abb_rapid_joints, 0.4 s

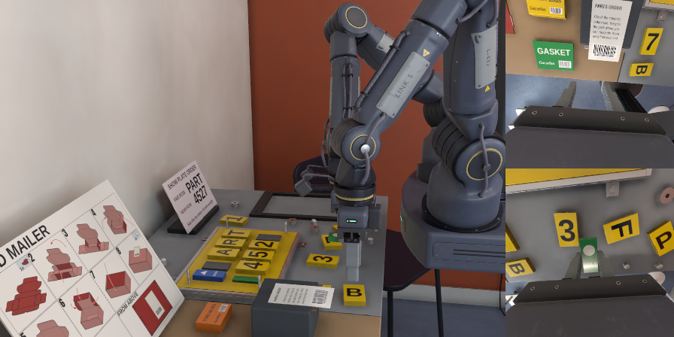R joints -24 58 17 116 -60 37 -87, 312 31 861, 0 0 -100, -1 -100 0, 29. L joints 22 7 -19 128 -23 35 -23, 262 401 957, 0 0 -100, -1 -100 0, 51. Torso joints 574. Base. Camera 202 1341 1413, 23 -93 -28, -97 -23 -4
T_ROB_R: MoveAbsJ [-24.1,57.6,17.4,116.2,-59.8,36.5,-86.7], vmax, fine, tool0;
T_ROB_R: g_MoveTo 29.0;
T_ROB_L: MoveAbsJ [21.6,6.6,-19.3,127.6,-23.0,35.2,-23.2], vmax, fine, tool0;
T_ROB_L: g_MoveTo 51.0;
Set_torso [574.4];
Set_base [0.0,0.0,0.0];

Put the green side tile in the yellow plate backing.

T_ROB_R: MoveAbsJ [-23.8,65.9,23.0,93.2,-51.8,50.0,-100.0], vmax, fine, tool0;
T_ROB_R: g_MoveTo 0.0;
Set_base [0.2,-0.1,0.0];
